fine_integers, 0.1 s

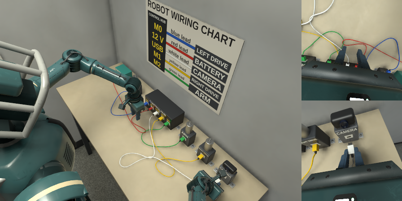R 597 -339 63, 70 0 -72, 0 -100 0, 17. L 502 145 131, 0 1 -100, 0 100 1, 34. Base. Camera 134 -492 954, 42 58 -70, 80 -60 0
59716,-33891,6261,-29108,-58,-11803,1682,50212,14541,13125,-59,31405,102,3384,0,0,0

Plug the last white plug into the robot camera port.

61012,-33710,4737,-29111,-56,-11831,0,50214,14566,13139,-56,31394,93,3384,3,18,1
